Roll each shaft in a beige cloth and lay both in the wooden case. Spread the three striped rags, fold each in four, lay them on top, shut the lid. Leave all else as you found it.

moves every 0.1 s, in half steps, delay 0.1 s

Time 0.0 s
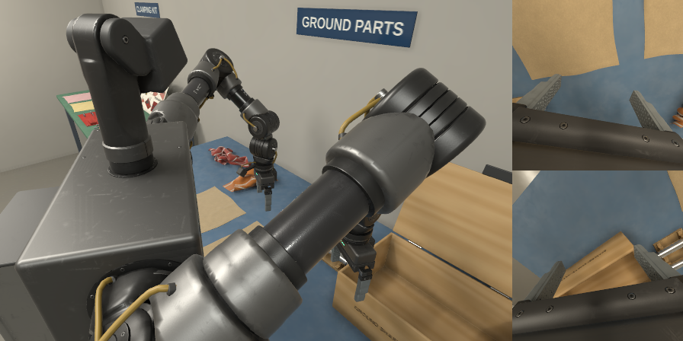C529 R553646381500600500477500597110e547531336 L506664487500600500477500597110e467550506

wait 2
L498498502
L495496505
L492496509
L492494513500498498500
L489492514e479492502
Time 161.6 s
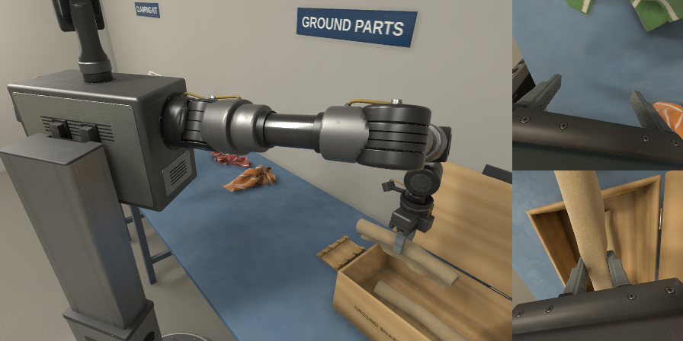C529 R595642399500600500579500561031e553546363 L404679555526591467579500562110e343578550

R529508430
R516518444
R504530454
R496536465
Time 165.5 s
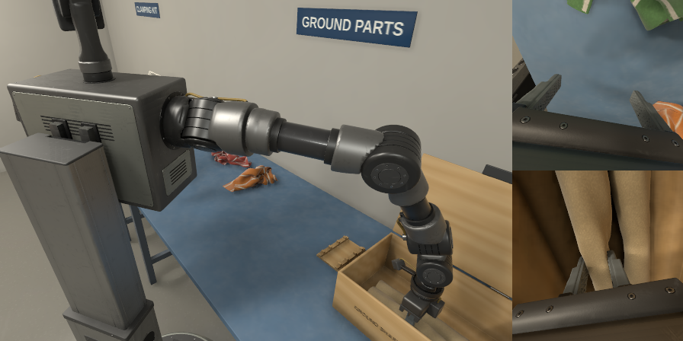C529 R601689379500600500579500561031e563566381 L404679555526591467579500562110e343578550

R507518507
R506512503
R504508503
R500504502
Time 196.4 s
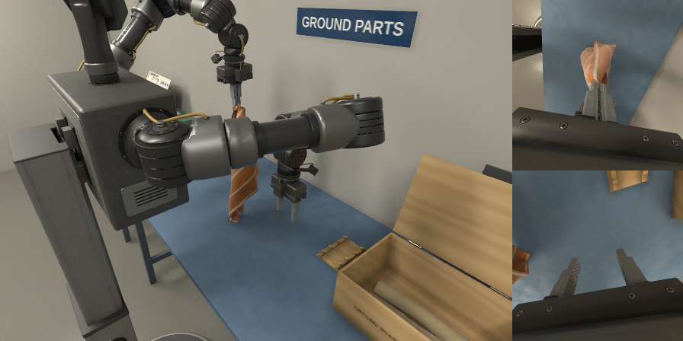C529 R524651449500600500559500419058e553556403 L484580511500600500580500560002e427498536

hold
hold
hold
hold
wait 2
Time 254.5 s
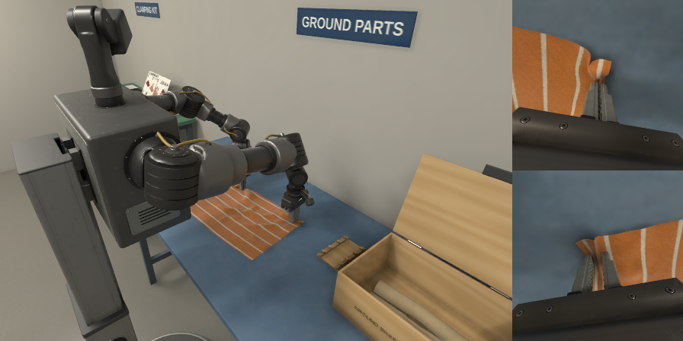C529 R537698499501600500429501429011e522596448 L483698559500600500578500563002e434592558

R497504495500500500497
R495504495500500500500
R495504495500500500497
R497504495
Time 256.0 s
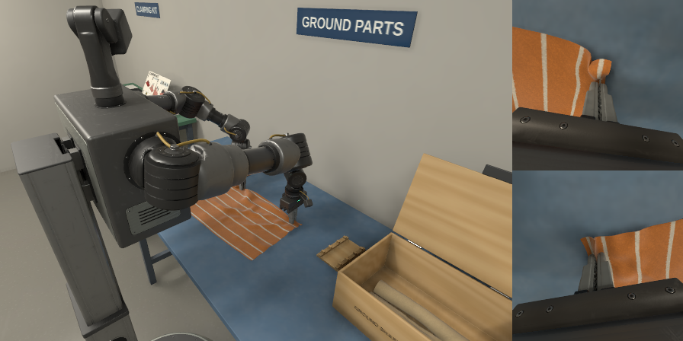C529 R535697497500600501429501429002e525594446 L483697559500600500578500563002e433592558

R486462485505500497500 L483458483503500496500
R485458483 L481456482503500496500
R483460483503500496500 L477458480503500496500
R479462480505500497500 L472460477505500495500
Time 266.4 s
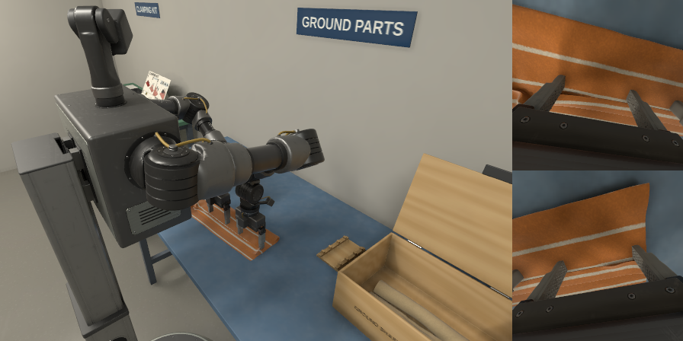C529 R494697471500600500569500428105e532590441 L461697506500600500569500428099e438597553

R483500483 L483500483
R483500483500500500497 L483500483
R483500483500500500496 L483498483
R482500485500500500509 L483500483
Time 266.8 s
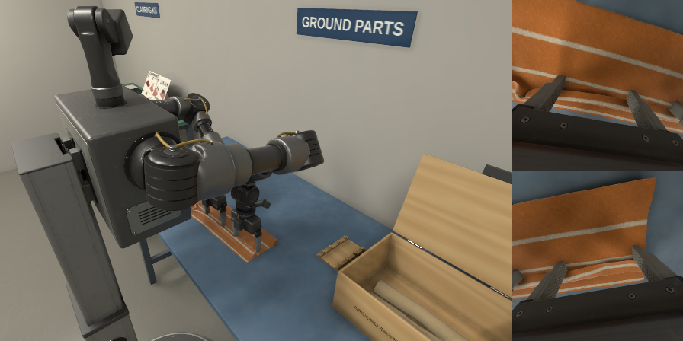C529 R490697467500600500569500428104e531591441 L457697502500600500569500428099e439598552

R482500485 L482500485
R483500483 L482500485
R483500483 L483498483
R483500483 L483500483
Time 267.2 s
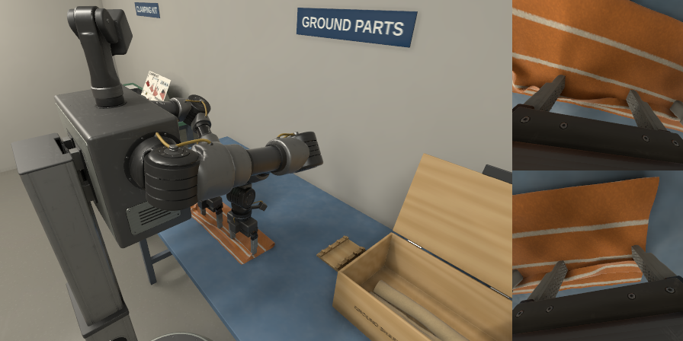C529 R487697464500600500569500428104e531592441 L454697499500600500569500428099e439599551

R483500483 L483500483
R483500483 L482500485
R482500485 L482500485
R482498485e492498509 L482498485
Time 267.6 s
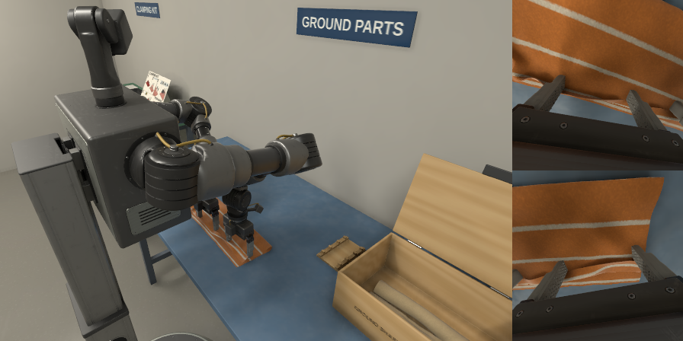C529 R483697461500600500569500428104e530593441 L450697496500600500569500428099e441600550

R488488486 L486488489
R494474489 L489476494
R500462490 L492462501
R502454490 L491454503
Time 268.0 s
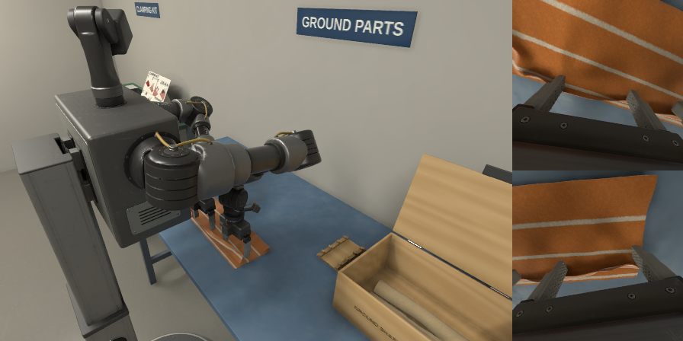C529 R481694458500600500569500428104e530591442 L448694494500600500569500428099e442600549

R501456492 L493454505
R501462492 L493462503
R501478496 L498478502
R500490498
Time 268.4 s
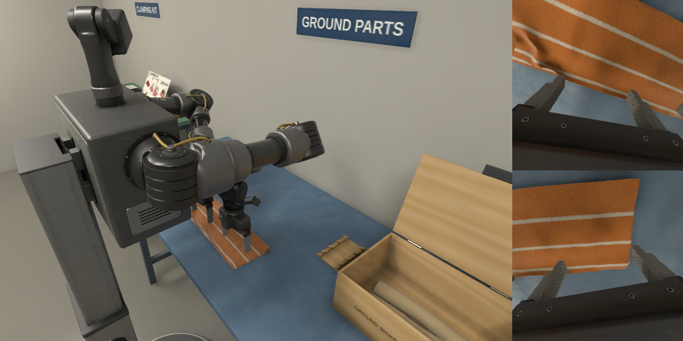C529 R482686457500600500569500428104e531585442 L446686495500600500569500428099e443593550

hold
hold
hold
R507492493500506500497 L496496511500502500496
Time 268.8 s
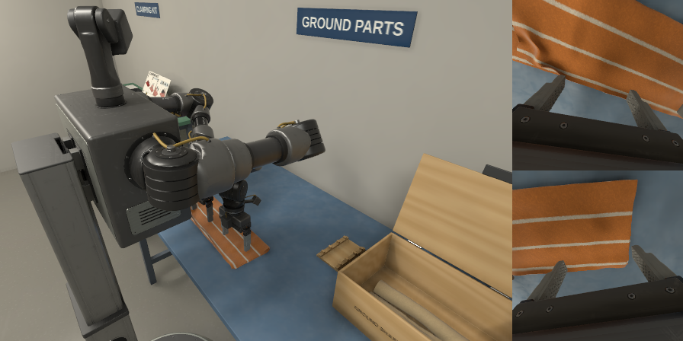C529 R482685457500600500569500428104e532584442 L447685495500600500569500428099e443592550

R517482483500512500492 L493492527500504500487
R532468471500520500500 L490486545500504500500e461474538
R541460463500528500486 L488484557500506500485
R549452456500534500500 L483478572500506500500
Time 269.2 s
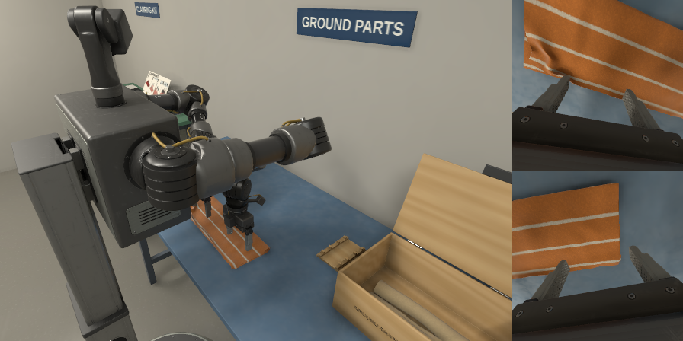C529 R486681453500600500562500421089e535581439 L445683501500600500568500426079e439590555

R552448448500536500494e546446437 L481476584500508500486
R554444447500538500500e543440428 L480472590500508500500
R556444447500538500494e541442420 L480474590500508500490
R557450445498538500500e540450412 L482476580500506500500
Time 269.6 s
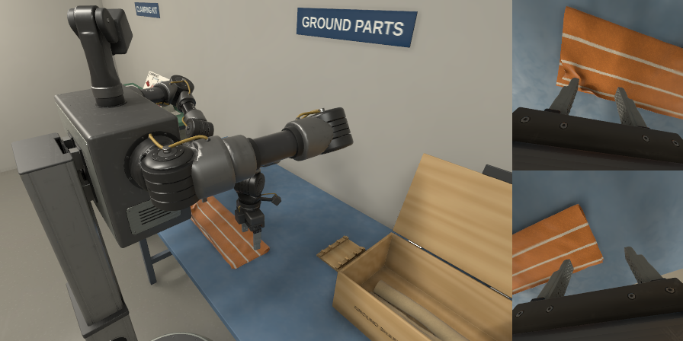C529 R496670443500600501540501408077e544570426 L441679518500600500563500423051e422583566

R559456443498538500495e537452405 L484480568500506500495
R559464441498538500500e532458402 L489484551
R561468442500538500495 L491488537
R561468442500538500500 L496494520500502500500
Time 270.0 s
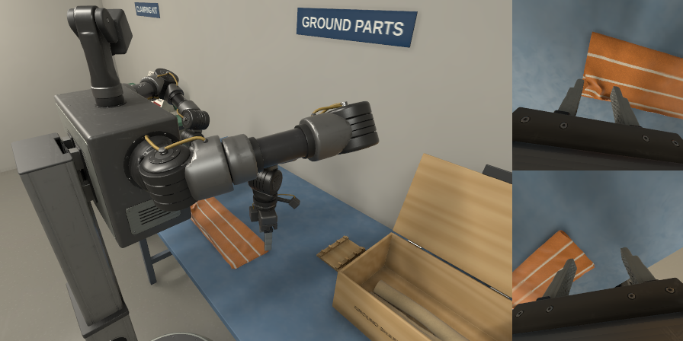C529 R508662432500600500514500401067e551561407 L439675531500600500561500421044e406577573

R561468442500538500496 L499498508
R557470445500536500500
R552474450500532500497
R542480461498526500500
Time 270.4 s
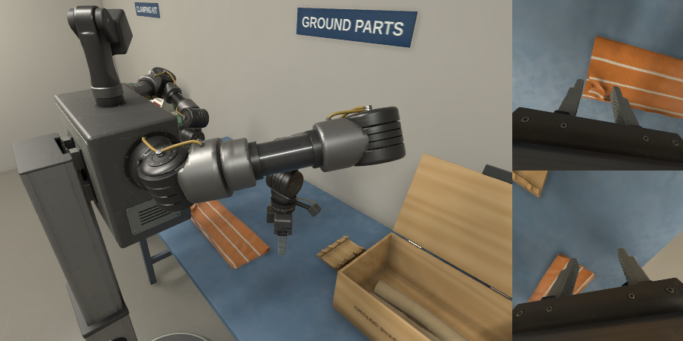C529 R519656421500600501489501401060e555556384 L438674532500600500560500420044e403576573

R530484471498518500500e495484448
R515492484498510500500
R505496495500504500500
hold
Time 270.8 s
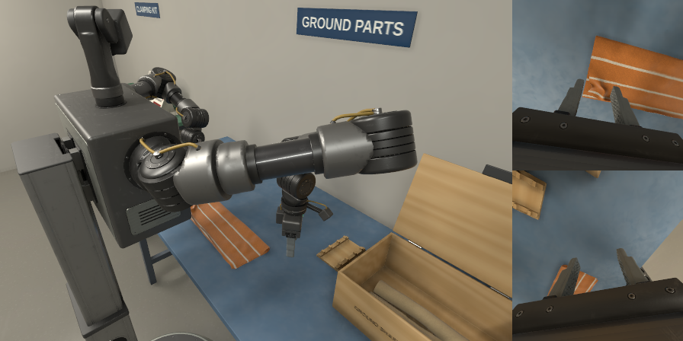C529 R525653415500600500478500403060e554553372 L438674532500600500560500420044e404576573

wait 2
R500500500
L500502500500500500495
L498514500
L498528500500500500486
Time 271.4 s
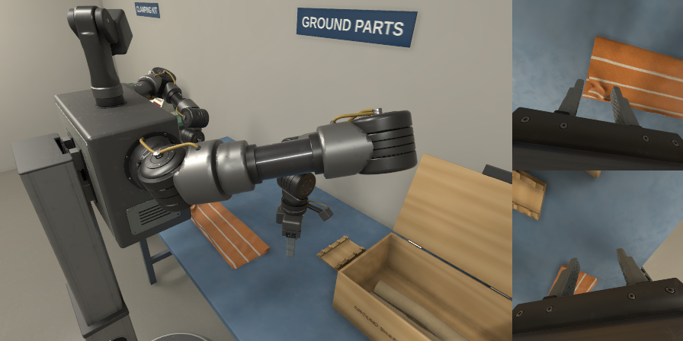C529 R525653416500600500478500403060e554553372 L438674532500600500560500420044e404576573

L496544497
L496554497500500500495
L496556497
L496550499
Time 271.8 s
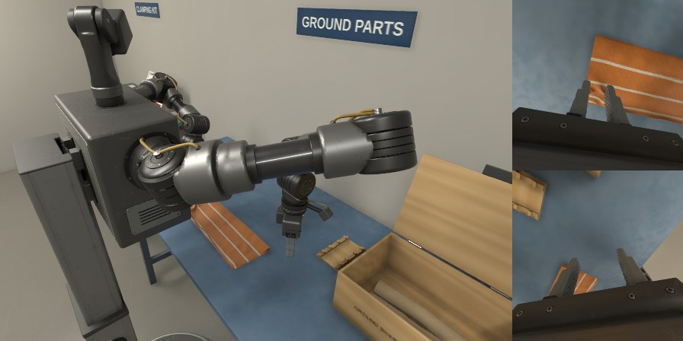C529 R525653416500600500478500403060e554553372 L438682532500600500560500420025e404583573

L498546500e507526493
L498544500e507524493
L500540500e505526493
L500534500e499528494
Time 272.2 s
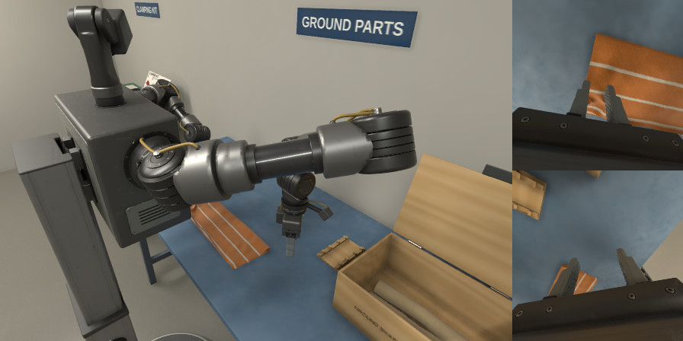C529 R525653416500600500478500403060e554553372 L437692532500600500560500420025e405589572

L500524500
L500516500
L500508500
L500504500
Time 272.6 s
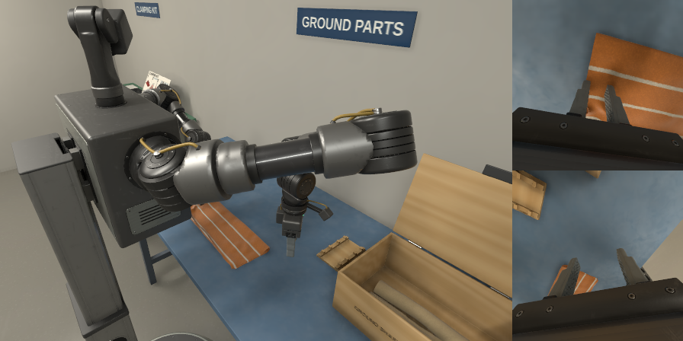C529 R525653416500600500478500403060e554553372 L437697532500600500560500420025e405593571

hold
hold
L500504498500500500496
L503506496500500500492
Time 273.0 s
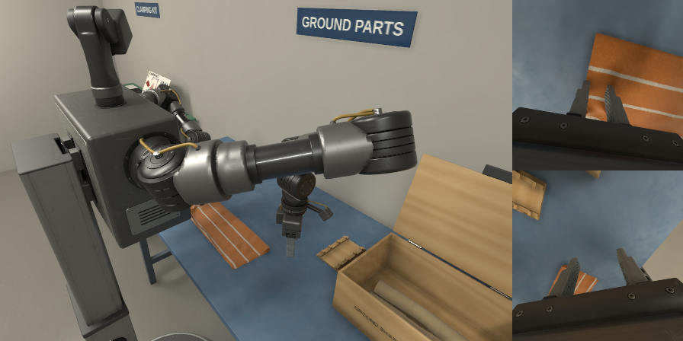C529 R525653416500600500478500403060e554553372 L437697532500600500560500420025e405593571

hold
L503504496500500500497
L503506494
L503506494498500500496
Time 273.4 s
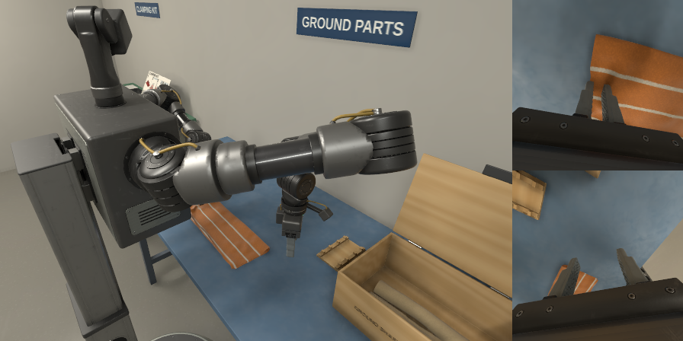C529 R525653415500600500478500403060e554553372 L438697531500600501560501420015e406593571

L503504494
L503506496500498500497
L503506494
L503506494500500500497
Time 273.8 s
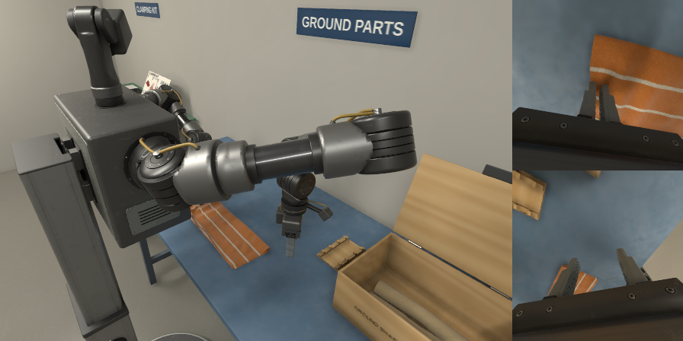C529 R525653416500600500478500403060e554553372 L438697531500600501560501420007e407593570

hold
L501506496
L503506496
L503506494
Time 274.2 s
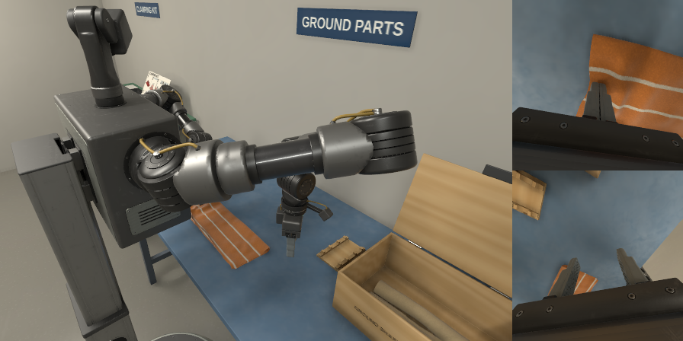C529 R525653415500600500478500403060e554553372 L439697530500600501560501420000e408593570

hold
hold
hold
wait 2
L500498500
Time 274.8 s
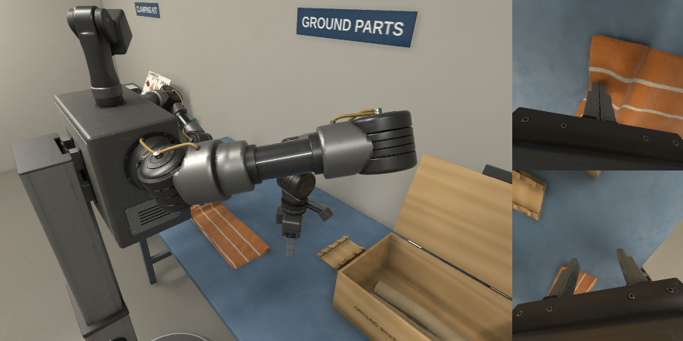C529 R525653415500600500478500403060e554553372 L439697529500600501560501420000e408594570

L500490498498500500519
L500480498
L500472498500500500538
L500472498
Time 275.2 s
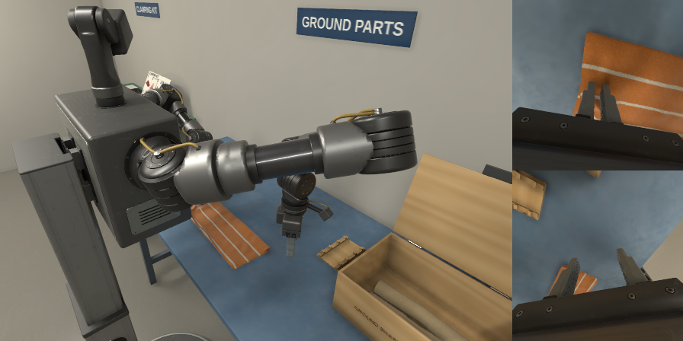C529 R525653416500600500478500403060e554553372 L439695529500600500560500420017e408592570

L500478498
L500488498
hold
L500500500
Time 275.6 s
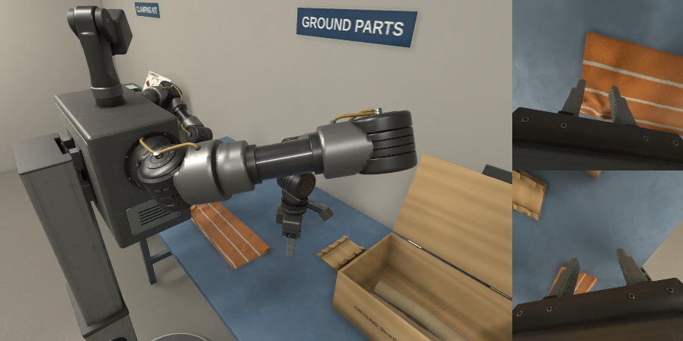C529 R525653416500600500478500403060e554553372 L439691529500600500560500420038e408590571

hold
hold
L500512500
L500524500
L500530500
